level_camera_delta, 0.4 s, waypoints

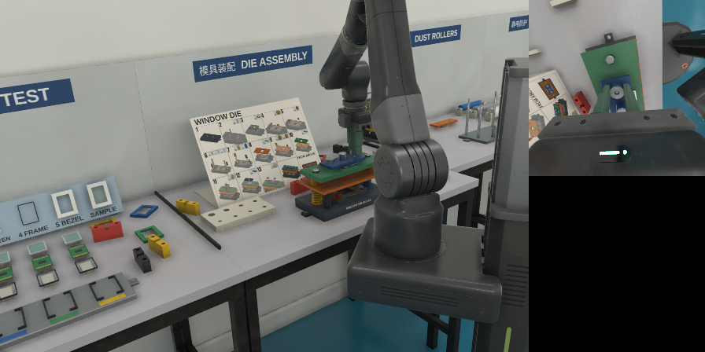R 242 440 1338, 1 100 0, 40 0 -91, 23. Base. Camera 600, -2 35 94, 100 7 0

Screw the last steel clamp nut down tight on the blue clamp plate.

R499500499500601500477 B500500500
